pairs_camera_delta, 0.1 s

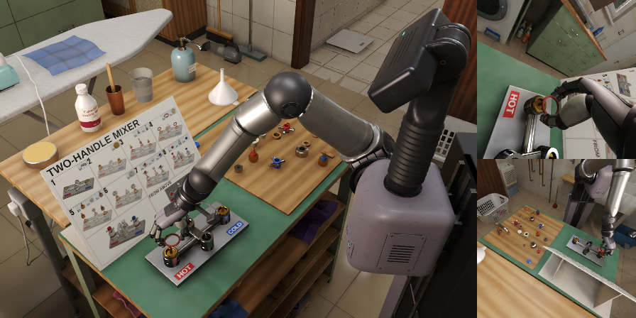R -166 200 1130, 1 74 67, -96 20 -20, 35, tips 13 15 104, 20 63 105, 5 63 105, -8 35 49. Base. Camera 1000, -1 -74 -67

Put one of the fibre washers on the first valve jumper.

position x=-8 y=+12 z=-3 rotation rx=-0.2 ry=-0.3 rz=+0.2 grip=-15 thumb thumb_x=+1 thumb_y=+8 thumb_z=-1 index index_x=-1 index_y=-4 index_z=-1 middle middle_x=+0 middle_y=-3 middle_z=-1 ring ring_x=+0 ring_y=+0 ring_z=+0 | base forward=+0 left=+0 turn_left=+0.0
